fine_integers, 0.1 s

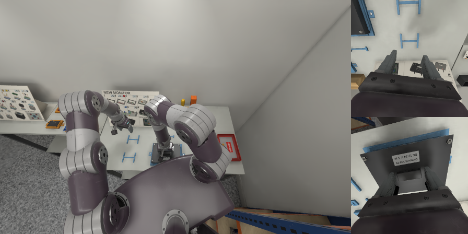R 288 -85 60, 0 1 -100, 44 90 0, 76. L 505 107 170, 0 0 -100, 62 79 0, 66. Base. Camera 7 -29 929, 50 -23 -84, -41 -91 0
28787,-8535,6037,-7169,-30546,-73,7639,50454,10737,16996,-10286,-29673,42,6603,0,0,0

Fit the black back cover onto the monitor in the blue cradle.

28771,-8536,6015,-7161,-30533,-56,7631,50465,10732,16989,-10286,-29672,43,6603,23,-3,2
